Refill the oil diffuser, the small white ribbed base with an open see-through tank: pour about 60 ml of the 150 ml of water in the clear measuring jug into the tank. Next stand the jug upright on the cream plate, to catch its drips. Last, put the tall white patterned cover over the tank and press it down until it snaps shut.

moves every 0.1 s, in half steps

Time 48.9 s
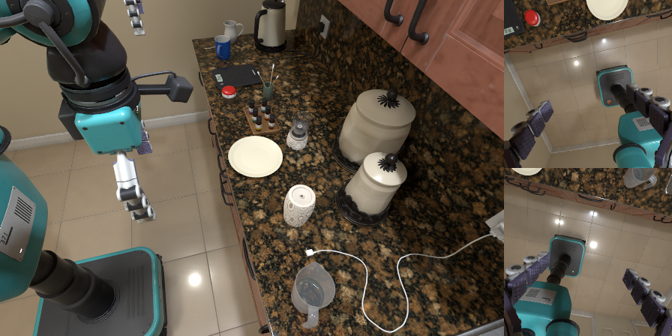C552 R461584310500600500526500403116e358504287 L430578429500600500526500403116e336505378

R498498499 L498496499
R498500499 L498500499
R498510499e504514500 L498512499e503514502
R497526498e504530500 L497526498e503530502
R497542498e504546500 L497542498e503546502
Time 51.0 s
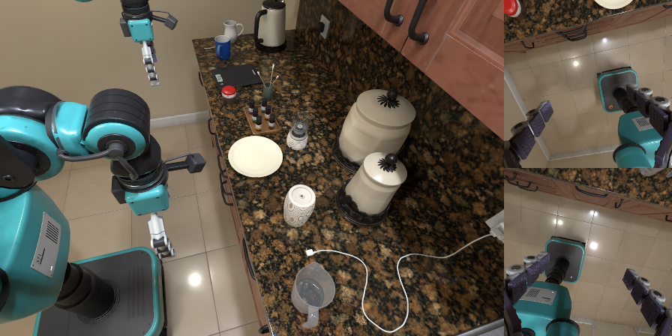C552 R461619310500600500526500403116e358540287 L430613429500600500526500403116e336540378

hold
hold
R499492490 L505502489499502497500
R498482480 L513508475499504495496
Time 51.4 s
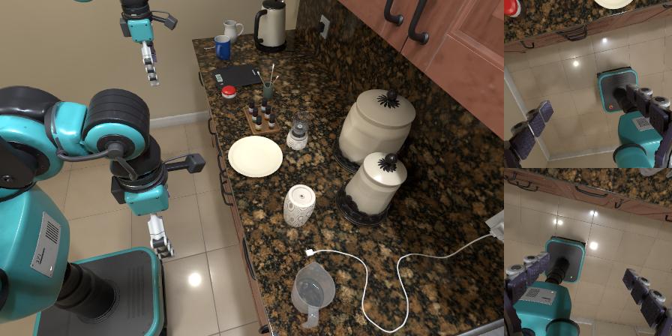C552 R461619309500600500526500403116e358539286 L430613428500600500526500403116e336540378

R499466464 L529516452500506488500
R499452448 L544524431500508484494
R499438432 L559532414500510481500
R498428419 L566536404499512478500
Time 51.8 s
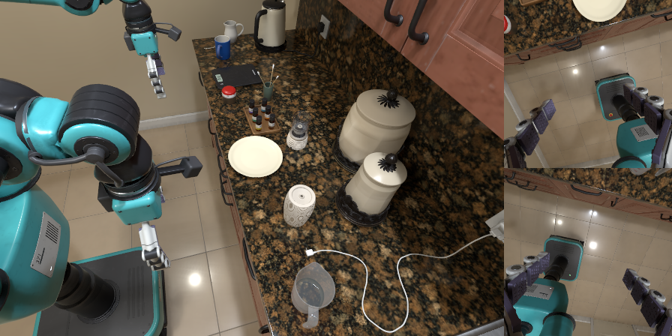C552 R462611301500600500526500403116e356539285 L438618418508600500521498402110e335540376

R499424413 L569538399497512477500
R499424413 L567538398497514475496
R498430422 L570540397497514475500
R498438433 L570540397497514475500
